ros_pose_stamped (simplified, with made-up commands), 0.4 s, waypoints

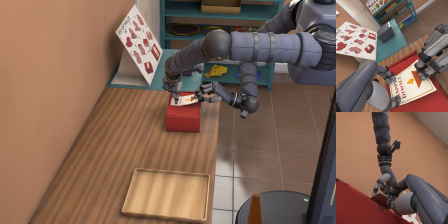R 472 -32 892, 94 5 -34, 34 1 94, 0, tips 15 42 124, 24 53 125, 7 53 124, -11 43 56, -22 42 51. L 562 -27 886, 0 0 -100, -20 98 0, 36, tips 15 -21 124, 24 -73 125, 6 -72 125, -10 -40 66, -22 -39 60. Base. Camera 361 1552 1763, 13 -85 -51, -99 -15 0
right_pose: {position: {x: 0.4720, y: -0.0318, z: 0.8923}, orientation: {x: 0.565, y: 0.592, z: 0.420, w: 0.392}}
right_gripper: {position: 0.0000}
right_thumb: {thumb_x: 0.0151, thumb_y: 0.0418, thumb_z: 0.1237}
right_index: {index_x: 0.0238, index_y: 0.0526, index_z: 0.1248}
right_middle: {middle_x: 0.0071, middle_y: 0.0528, middle_z: 0.1245}
right_ring: {ring_x: -0.0105, ring_y: 0.0432, ring_z: 0.0556}
right_little: {little_x: -0.0221, little_y: 0.0420, little_z: 0.0507}
left_pose: {position: {x: 0.5618, y: -0.0270, z: 0.8858}, orientation: {x: 0.102, y: -0.995, z: 0.002, w: 0.001}}
left_gripper: {position: 0.0364}
left_thumb: {thumb_x: 0.0149, thumb_y: -0.0210, thumb_z: 0.1242}
left_index: {index_x: 0.0235, index_y: -0.0726, index_z: 0.1251}
left_middle: {middle_x: 0.0062, middle_y: -0.0723, middle_z: 0.1252}
left_ring: {ring_x: -0.0101, ring_y: -0.0404, ring_z: 0.0665}
left_little: {little_x: -0.0217, little_y: -0.0391, little_z: 0.0599}
base: {forward: 0.0000, left: 0.0000, turn_left: 0.000}

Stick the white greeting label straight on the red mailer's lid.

right_pose: {position: {x: 0.4719, y: -0.0322, z: 0.8928}, orientation: {x: 0.566, y: 0.592, z: 0.420, w: 0.392}}
right_thumb: {thumb_x: 0.0153, thumb_y: 0.0530, thumb_z: 0.1197}
right_index: {index_x: 0.0222, index_y: 0.0462, index_z: 0.1223}
right_middle: {middle_x: 0.0061, middle_y: 0.0462, middle_z: 0.1208}
right_ring: {ring_x: -0.0107, ring_y: 0.0435, ring_z: 0.0555}
right_little: {little_x: -0.0214, little_y: 0.0412, little_z: 0.0515}
left_pose: {position: {x: 0.5319, y: -0.0294, z: 0.8902}, orientation: {x: 0.102, y: -0.995, z: 0.002, w: 0.001}}
left_gripper: {position: 0.0360}
left_thumb: {thumb_x: 0.0150, thumb_y: -0.0210, thumb_z: 0.1242}
left_index: {index_x: 0.0236, index_y: -0.0716, index_z: 0.1251}
left_middle: {middle_x: 0.0062, middle_y: -0.0733, middle_z: 0.1252}
left_ring: {ring_x: -0.0101, ring_y: -0.0404, ring_z: 0.0655}
left_little: {little_x: -0.0207, little_y: -0.0392, little_z: 0.0591}
